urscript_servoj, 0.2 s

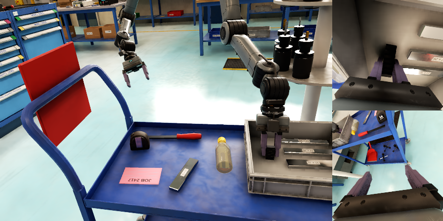R joints -4 39 -40 109 -28 -23 -132, 349 -61 773, 36 65 -68, 67 -68 -30, 94. L joints 17 16 52 54 -9 -60 -20, 430 658 688, 28 14 -95, -45 89 0, 29. Torso joints 454. Base. Camera 1123 892 1223, -63 -63 -46, -67 74 -10
servoj([-0.0705, 0.6825, -0.7033, 1.9095, -0.4900, -0.3994, -2.3017]) # right
rq_move(0) # right
servoj([0.2981, 0.2764, 0.9114, 0.9416, -0.1504, -1.0454, -0.3417]) # left
rq_move(176) # left
set_torso([0.454])
set_base([0.000, 0.000, 0.0000])

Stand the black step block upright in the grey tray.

servoj([0.2979, 0.2766, 0.9115, 0.9389, -0.1501, -1.0412, -0.3420]) # left
rq_move(103) # left
set_base([0.000, 0.000, 0.0003])
